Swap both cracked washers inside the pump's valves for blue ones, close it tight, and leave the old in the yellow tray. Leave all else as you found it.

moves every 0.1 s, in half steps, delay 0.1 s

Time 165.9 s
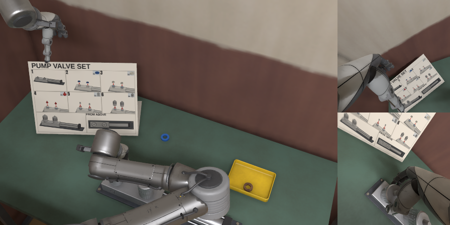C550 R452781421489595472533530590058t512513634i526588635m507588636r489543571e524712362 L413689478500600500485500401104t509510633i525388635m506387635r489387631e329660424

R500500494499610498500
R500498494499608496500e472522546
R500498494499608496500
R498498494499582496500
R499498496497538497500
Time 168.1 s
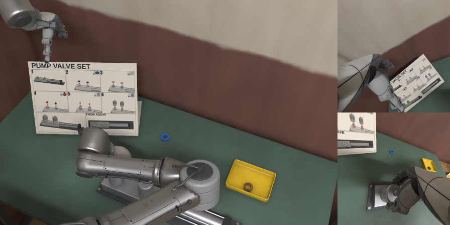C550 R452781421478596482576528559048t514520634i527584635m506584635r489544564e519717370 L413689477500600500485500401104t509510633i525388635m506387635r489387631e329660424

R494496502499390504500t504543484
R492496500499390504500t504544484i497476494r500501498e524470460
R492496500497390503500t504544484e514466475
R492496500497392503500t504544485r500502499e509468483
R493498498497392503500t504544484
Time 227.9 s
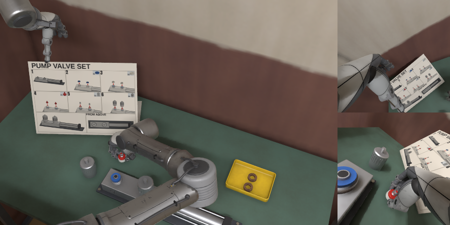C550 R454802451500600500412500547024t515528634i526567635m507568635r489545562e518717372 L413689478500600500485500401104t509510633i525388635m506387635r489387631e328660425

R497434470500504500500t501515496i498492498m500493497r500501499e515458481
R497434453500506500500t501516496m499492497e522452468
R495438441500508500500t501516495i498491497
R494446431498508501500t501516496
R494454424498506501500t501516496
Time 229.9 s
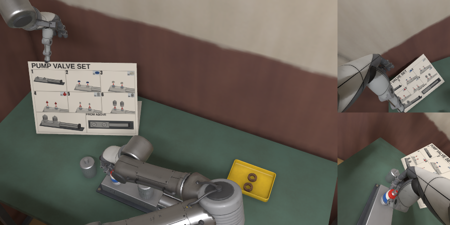C550 R452784421500600500417500556023t515528634i526567636m506568635r489546560e530703348 L413689478500600500485500401104t509510633i525388635m506387635r489387631e329661424

R498500499t501516496
R498504501t501516496
R498508501t501516496
R498508501t501516496
R498506499t501516496
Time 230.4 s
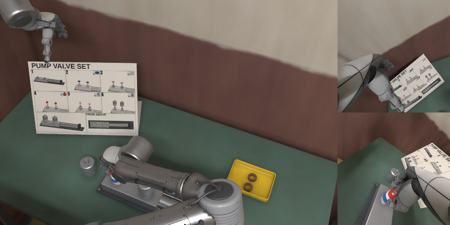C550 R452785421500600500417500556023t515528634i526567636m506568635r489546560e530703348 L413689478500600500485500401104t509510633i525388635m506387635r489387631e329661424

R497506497t501516496
R497504497t500516496
R498502499t500516496
Rt500516496
Rt500517496
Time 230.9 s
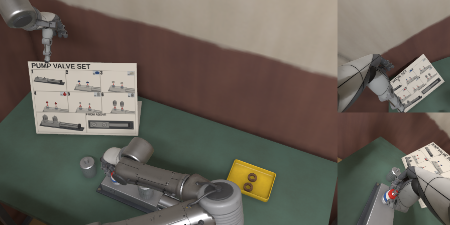C550 R452787421500600500417500556023t515528634i526567636m506568635r489546560e530704348 L413689478500600500485500401104t509510633i525388635m506387635r489387631e329661424

Rt500517496
Rt500508498i499496498m500496498
Rt500501500i500501500m500500501
Rt500499500m500501500
Rm500501500
Ri500501500m500501499
Rt500499500i500501500m500501500
Rt499496500i500506500m500505500r500500501
Rt499491500i500511500m500510500r500498505
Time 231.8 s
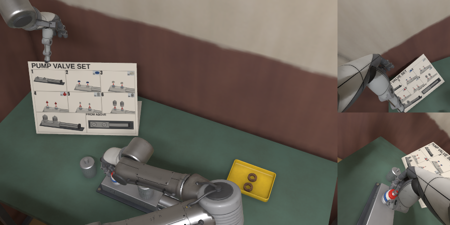C550 R452787421500600500417500556027t514525634i526569636m506570635r489546560e530705348 L413689478500600500485500401104t509510633i525388635m506387635r489387631e329661424

R498492499t498490500i500514500m500513500r500499506
R498478499t498489500i500513500m500513500r500499506
R497460497t498490500i500511500m500512500r500499506
R497444497t498490500i500511500m500511500r500499505
R494438502497494497500t499493500m500508500
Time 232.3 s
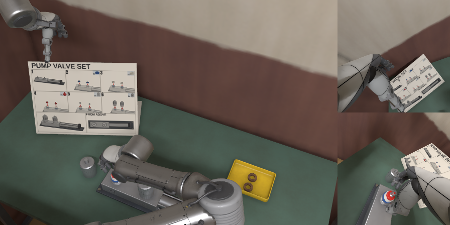C550 R452782421500600500417500556059t512512634i526587636m506587635r489544568e530702347 L413689478500600500485500401104t509510633i525388635m506387635r489387631e329661424

R485440506493484490500e487460533
R467456516491474484500t500500499e476472566
R447476526490464480500t500502500
R432492532491454478500
R421500538493446477500
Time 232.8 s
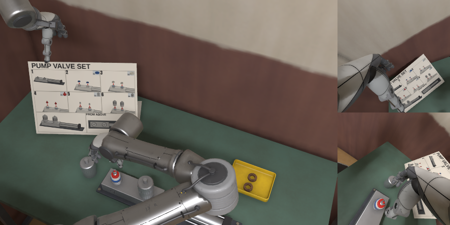C550 R446770424511599495409512540072t511506634i526594636m506595635r489544571e525694359 L413689478500600500485500401104t509510633i525388635m506387635r489387631e329660424

R417504537496442478500
R420508534499444484500
R435518528502454491500
R457530517501466496500e449518553
R477534507501476498500e466518533
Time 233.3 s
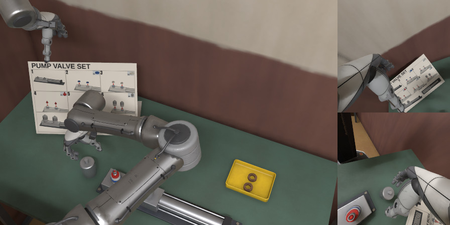C550 R427773435528596502404528491071t511507634i526594636m506595635r489544571e505698389 L412689478500600500485500401104t509510633i525388635m506387635r489387631e329660424

R490528501502486499500
R498518499
R499508498
hold
hold
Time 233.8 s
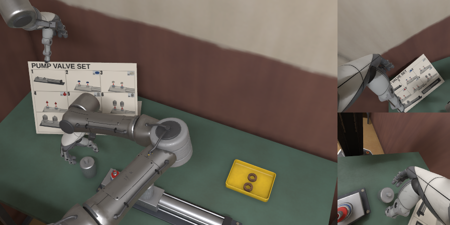C550 R424780437529596506407529479071t511507634i526594636m506595635r489544571e501702393 L413689478500600500485500401104t509510633i525388635m506387635r489387631e329660424

hold
R498498499
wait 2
R498508499t500503500i500498500m500497500
R498520501t501504500i500497500m500495500
R498532501i500497500
R498540499t500501500i500501500m500499500
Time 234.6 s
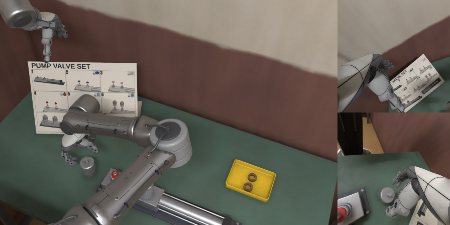C550 R424782437528596506407529479067t512509634i526593636m506592636r489544571e501703393 L413689478500600500485500401104t509510633i525388635m506387635r489387631e329660424

R498544499t500507500i500497500m500497500r500500499
R499544498t500501500i500498500m501500500r500500501
R499536496t500505500m500497500r500499500
R497524497t500498500m500501500r500500501
R498510499
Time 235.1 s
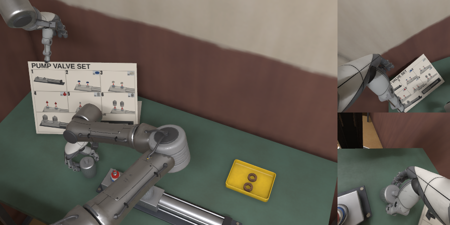C550 R424793437528596506407529479060t512514634i526590636m507589636r489544571e500711394 L413689478500600500485500401104t509510633i525388635m506387635r489387631e329660424

hold
hold
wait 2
Rt501503500i500498500m500496500
Rt501505500i500496500m500495500
Ri500496500m500495500
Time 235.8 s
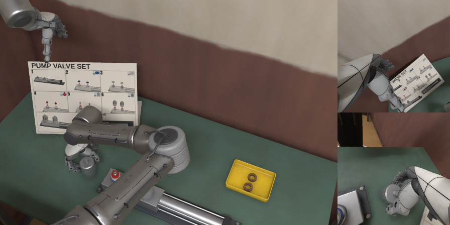C550 R424795437528596506407529479059t512513634i526589636m507588636r489544572e500712394 L413689478500600500485500401104t509510633i525388635m506387635r489387631e329660424

Rt501504500i500495500m500495500
Rt500499500i500494500m500499500
Rt500508499i499496499m500496499r500500499
Rt502526495i499489498m500488497r500500497
Rt504542488i498482496m500481494
Rt504544485i498478495m500479493r500500497
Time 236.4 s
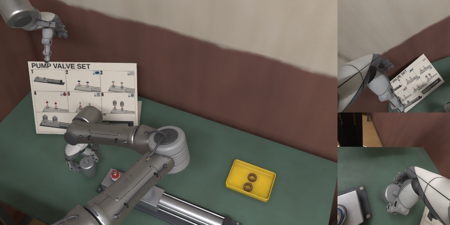C550 R424795437528596506407529479049t513519634i526584635m507584635r489544570e500712394 L413689478500600500485500401104t509510633i525388635m506387635r489387631e329660424

Rt504544485i497475494m499476492r500500497
Rt504542485r500500497
Rt504542485r500500497
Rt504542485m500476492r500501497
R499492498501500502500t504542485r500501497
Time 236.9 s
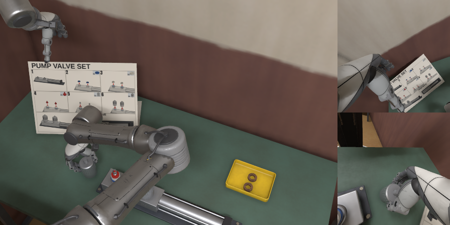C550 R424795437528596506407529479047t514521634i526584635m506584635r489544565e500712394 L413689478500600500485500401104t509510633i525388635m506387635r489387631e329660424

R499482498498500507500t504542485r500501497
R501464498498500507500t504542485r500501497
R507446494499498504500t504542485
R517432487t503542485r500501499e517458487
R533422478500498500500t503542485e528450473
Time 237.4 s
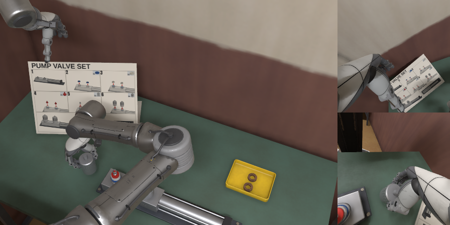C550 R425786436524597505405524478047t514521634i526584635m506584635r489546561e503708392 L413689478500600500485500401104t509510633i525388635m506387635r489387631e329660424

R548416471500496500500t503542485e536446460
R556416465t503542485
R560420463499498498500t503542485
R562430463499496498500t503542485
R560448463t503542485
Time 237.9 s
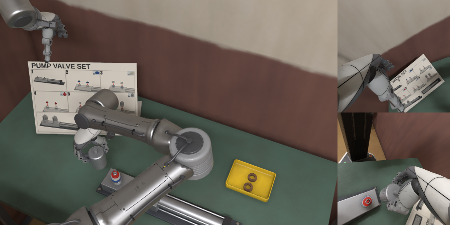C550 R440765428523597507406524476047t514521634i526584635m506584635r489546561e514694378 L413689478500600500485500401104t509510633i525388635m506387635r489387631e329660424

R553470468498498499500t503542485
R543498475t503542485
R526526482t502542485
R512546490t502542485e502518501
R501552496t502542485e497520511
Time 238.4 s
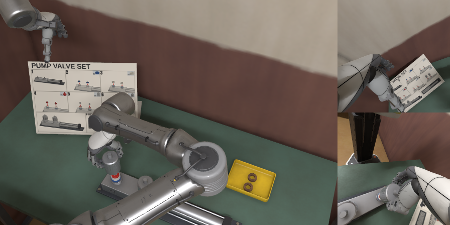C550 R452764421523597507406524474047t514521634i526584635m506584635r489546561e521691366 L413689478500600500485500401104t509510633i525388635m506387635r489387631e329660424

R499548498t502542485
R498536499t502542485
R497526497t502542485
R497522497t502542485
R497514497500498500500t502542485
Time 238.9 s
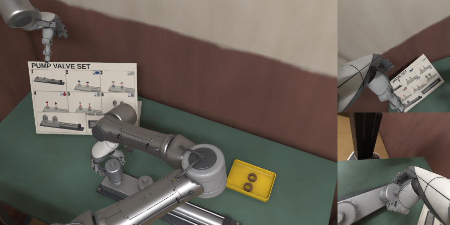C550 R452775421524597506407525474047t514521634i526584635m506584635r489546561e521696367 L413689478500600500485500401104t509510633i525388635m506387635r489387631e329660424

R497504497t502542485i497474494
Rt502542485
Rt501542485
Rt501542485m501476492
Rt501542485
Rt501542485
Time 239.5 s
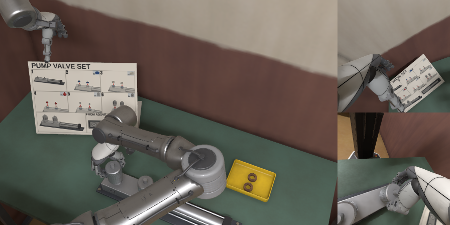C550 R452777421524597506407524473047t514521634i527584635m506584635r489546561e521697368 L413689478500600500485500401104t509510633i525388635m506387635r489387631e329660424

R498498499t501542485
Rt501542485
Rt501542485
Rt501542485
R499500498t501542485
R499504498t501542485
R498506501t501542485
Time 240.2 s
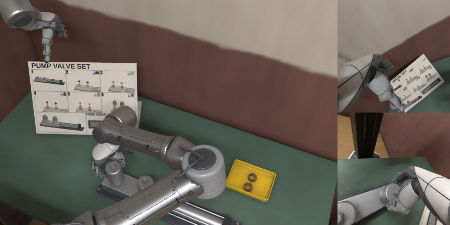C550 R452778421524597506407524473047t514521634i527584635m507584635r489546561e521697368 L413689478500600500485500401104t509510633i525388635m506387635r489387631e329660424

R498504501t501542485
R499504498t501542485
R499504498t501542485
Rt501542485
Rt501542485i496475494
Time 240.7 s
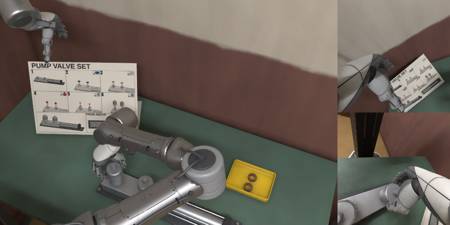C550 R452780421523597506407524473047t514521634i527584635m507584635r489546561e521699368 L413689478500600500485500401104t509510633i525388635m506387635r489387631e329660424

Rt501542485
Rt501542485
Rt501542485
Rt501542485
Rt501542485
Rt501542485
R498498499501504498500t501542485
R498498501501524498500t501542485
R498498501501548498500t501542485
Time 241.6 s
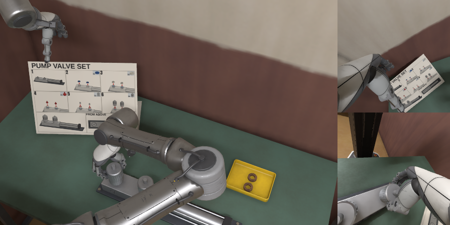C550 R452780421523597505406524477047t514521634i527584635m507584635r489546561e521699368 L413689478500600500485500401104t509510633i525388635m506387635r489387631e329660424

R499498502501572498500t501542485
R501498502501592498500t501542485
R501498502501600498500t501542485e514498471
R502498501499600498500t501542485
R502498499499600498500t501542485
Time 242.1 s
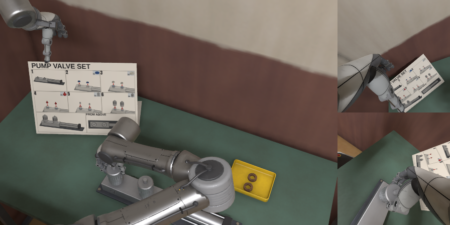C550 R453780421520597487417524550047t514520634i527584635m507584635r489546561e525698360 L413689478500600500485500401104t509510633i525388635m506387635r489387631e329660424

R502498499501602498500t501542485
R502498499499602498500t501542485
R501498498499602498500t501542485
R501498498499602498500t501542485
R501498498498602499500t501542485e481526543
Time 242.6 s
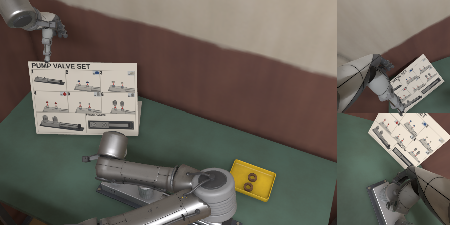C550 R453780421500597476495524597047t514521634i527584635m507584635r489546561e527705357 L413689478500600500485500401104t509510633i525388635m506387635r489387631e329660424

R501498496498600499500t501542485
R499498496498600499500t501543485
R499498496496602499500t501542485
R498498494496602499500t501543485e466516556
R496498495496600499500t501543485
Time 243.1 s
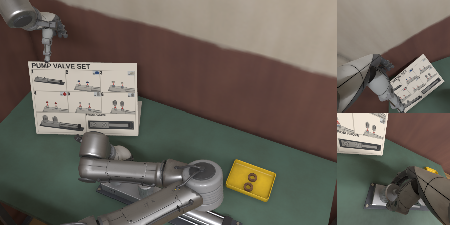C550 R453780420480597486577524559047t514520634i527584635m507583635r489546561e521713368 L413689478500600500485500401104t509510633i525388635m506387635r489387631e329660424

R496498495496592501500t501543485
R497498497498558501500t501543485
R498498499496520501500t501543485
Rt501543485
Rt501543485
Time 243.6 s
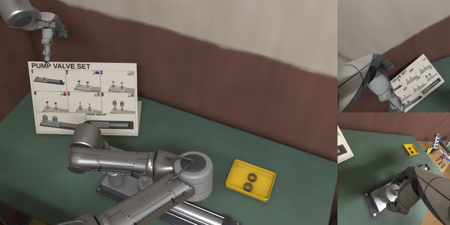C550 R453780420476597498597524509047t514520634i527583635m507583635r489546561e516716376 L413689478500600500485500401104t509510633i525388635m506387635r489387631e329660424

R498498499t500533490i497481496m500482494
Rt500512498i499494499m500494499
R498498499499498502500t500499500i500501500m500501500
R498498499499494502500
R496498499499488502500i500501500m500501500
R496498499501472502500t500501500i500501500m500501500
R496498499501450502500t500499500i500503500m500503500e512486484
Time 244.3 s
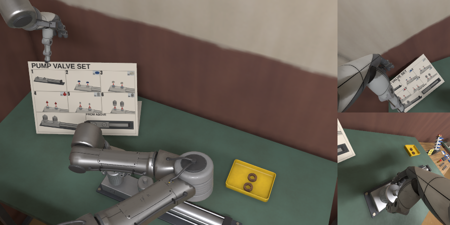C550 R453780420476597496596525514052t513517634i527585635m507585635r489546561e516716376 L413689478500600500485500401104t509510633i525388635m506387635r489387631e329660424

R496498499500424500500t499494500i499506500m500506500r500499503
R496498501500402500500i499505500r500499506
R496498501499394502500t500497500i499502500m500502500r500499506
R496498501501392502500i499498500m500499500r500499506
R496498499501390502500t500501500m500497500r500499505e526472453
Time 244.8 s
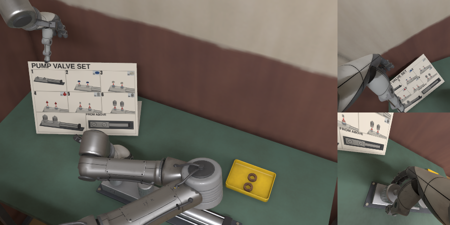C550 R452780421485597479560526576063t512512634i526591635m507591635r489545566e521712367 L413689478500600500485500401104t509510633i525388635m506387635r489387631e329660424

R495498497501390502500t500501500i500498500
R494498500501392502500r500499502
R493498498499392502500i500499500
R495498497499392502500
R495498497501392502500
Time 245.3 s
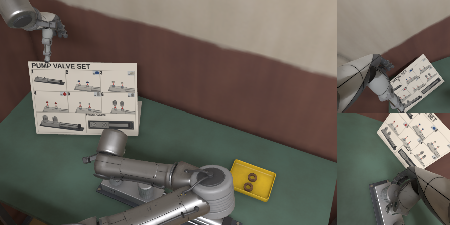C550 R452780420511596475465527589059t512513634i526588635m507588635r489543571e526704359 L413689478500600500485500401104t509510633i525388635m506387635r489387631e328660425

R494496495501392502500e486470523
R494496495498392501500
R494496495498392501500
R496498493498392501500
R498498492498392501500
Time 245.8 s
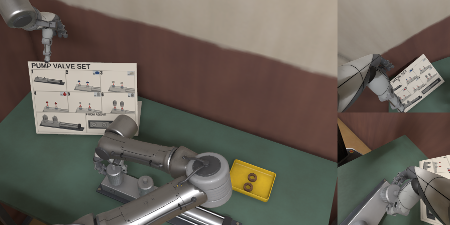C550 R452780421527596496405527515059t512513634i526588635m507588635r489543571e523698364 L413689478500600500485500401104t509510633i525388635m506387635r489387631e329660424

R498496494498390499500e471504550
R498496494499390498500
R498498494499392498500
R500498494499392498500e469508545
R501498496499392498500
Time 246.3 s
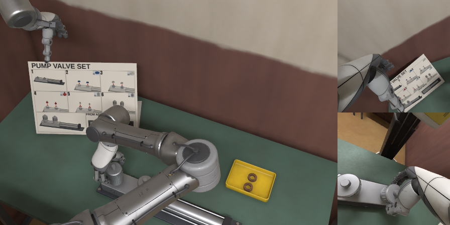C550 R452780421517596523439528426059t512513634i526588635m507588635r489543571e517699374 L413689478500600500485500401104t509510633i525388635m506387635r489387631e329660424

R501498498499390498500
R501498498499390498500e476500530
R502496499501392498500
R502498499501392498500
R502498499501392498500
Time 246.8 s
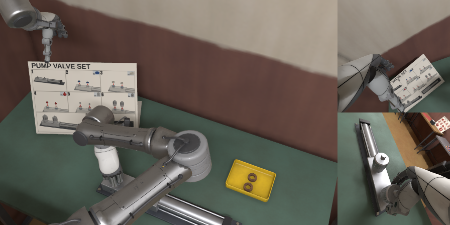C550 R453780421489596527534529411059t512513634i526588635m507588635r489543571e513699381 L413689478500600500485500401104t509510633i525388635m506387635r489387631e329660424

R502498499501398498500
R500498500499436498500
hold
hold
R498498499502500499500
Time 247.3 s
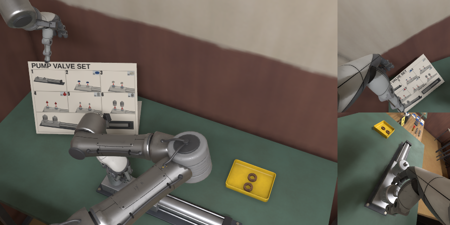C550 R453780421474596514583529453059t512513634i526588635m507588635r489543571e513700380 L413689478500600500485500401104t509510633i525388635m506387635r489387631e329660424

hold
hold
Rt500502500i500498500m500498500
Rt501505500i500495500m500495500
Ri500495500m500495500
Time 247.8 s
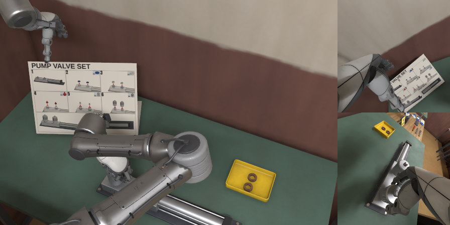C550 R453780421474596514583529453057t513514634i526587636m507587635r489543571e513700380 L413689478500600500485500401104t509510633i525388635m506387635r489387631e329660424

Rt501504500i500499500m500499500
Rt500508499i500496499m500496499
Rt502525495i499488498m500488497r500501497
Rt504540488i498479496m500479494r500500497
Rt504543486i498477495m499478493r500500497
R498496499500504500500t504544485i497475494m499476492r500500497
R497496497501524502500t504543485i497476495r500500497e497494503
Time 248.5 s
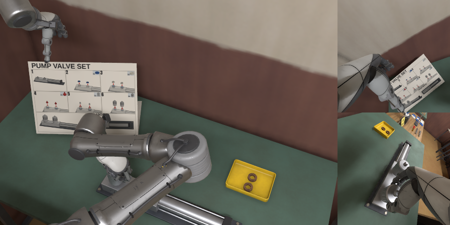C550 R453780421475596514584529453048t514519634i526584635m507585635r489543568e513700381 L413689478500600500485500401104t509510633i525388635m506387635r489387631e329660424

R496496495502548501500t504543485r500500497
R496498495502576501500t504543485r500501497
R494498493501598502500t504543485r500501497
R493498496501608504500t504543485r500501497
R493498496501610504500t504543485m500476492e509500489
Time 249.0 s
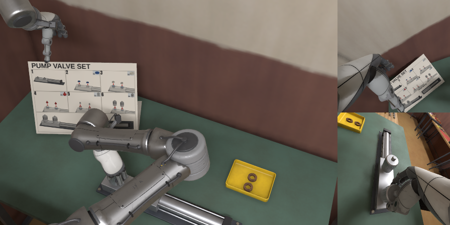C550 R453780421487596525546528416048t514520634i526584635m506585635r489544563e512700382 L413689478500600500485500401104t509510633i525388635m506387635r489387631e329660424

R493498496502610501500t504543485r500501498
R491498498502608501500t504543485
R492498500502608501500t504543485r500502499e519498473
R492498502504608501500t504543485
R492498502504608499500t504543485
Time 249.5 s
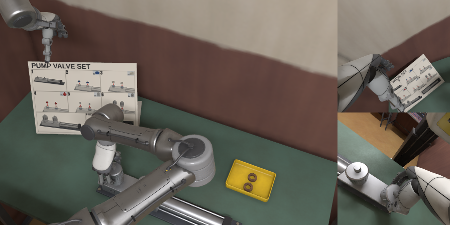C550 R453780420516596523450528418048t514520634i526584635m506585635r489546560e516699377 L413689478500600500485500401104t509510633i525388635m506387635r489387631e328660424

R495498504504608499500t504543485
R495498506504610499500t504543485e522492462
R497498505504610499500t504543485
R497498505503608497500t504543485
R500498506501608498500t503543485
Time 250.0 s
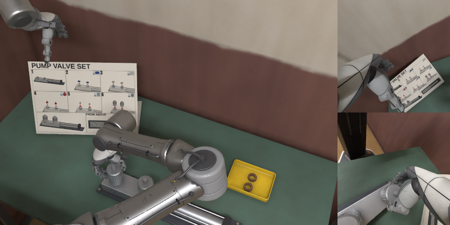C550 R452780420528596498404528503048t514520634i527584635m507585635r489547560e522698366 L413689477500600500485500401104t509510633i525388635m506387635r489387631e329661424

R500498506501610498500t504543485
R501498504501610496500t503543485
R503498503501610496500t504543485
R503498503499610496500t503543485
R502498501499610496500t503543485
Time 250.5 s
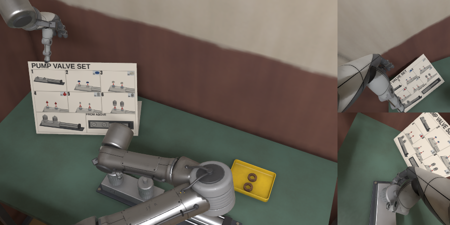C550 R452780421512596474455529584048t513519634i527583635m506584635r489547560e526702359 L413689478500600500485500401104t509510633i525388635m506387635r489387631e329660424

R504498501497610497500t503543485e488520531
R504498501497610497500t503543485
R504498499497608497500t503544485
R503498497495608497500t503544485e474518547
R503498495496610499500t503544485
